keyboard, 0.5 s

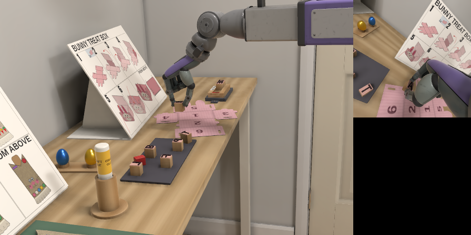R -13 330 1128, 5 100 -3, -92 5 38, 3, tips 15 30 122, 16 64 122, 7 32 72, -8 28 66, -17 31 57. Base. Camera 418, -2 31 95, 100 6 0

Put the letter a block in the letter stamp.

> d50 w123 k1 q2 l3 x3 middle 0 1 -2 ring 0 1 -1
